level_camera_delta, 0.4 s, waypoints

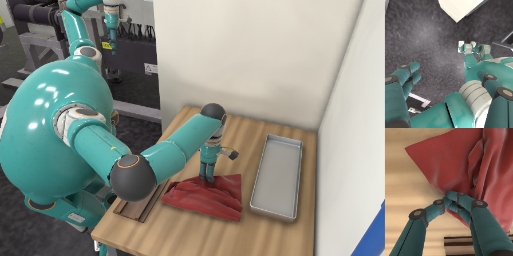R 61 680 645, 0 100 0, -35 0 -94, 0, tips 0 -5 145, 12 4 147, -12 5 147. L -344 482 1230, -9 99 -3, 25 -1 -97, 106, tips 0 62 145, 12 -61 146, -12 -61 146. Base. Camera 1583, 1 60 80, 100 -1 0

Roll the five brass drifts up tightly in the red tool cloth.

R502501504500500500500t500524485i500480489m500480489 L500500500500500500501t500501500i500501500m500500500 B500500500
